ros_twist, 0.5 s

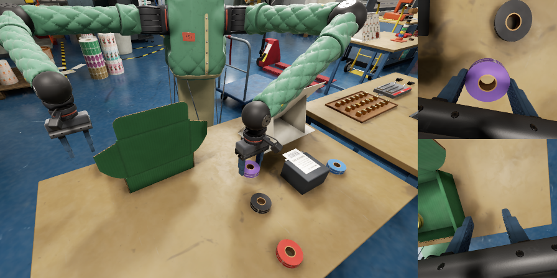R 784 -420 159, 16 7 -98, 42 -91 0, 50. L 832 140 78, 7 3 -100, 43 -90 1, 67. Base. Camera 1326 -65 611, -78 9 -62, 10 99 1

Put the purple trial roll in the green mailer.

right_twist: {linear: {x: -0.001, y: 0.000, z: 0.001}, angular: {x: 0.00, y: 0.00, z: 0.00}}
right_gripper: {position: 0.050}
left_twist: {linear: {x: -0.231, y: -0.102, z: 0.080}, angular: {x: 0.00, y: 0.00, z: 0.00}}
left_gripper: {position: 0.057}
cmd_vel: {linear: {x: 0.000, y: 0.000}, angular: {z: 0.000}}
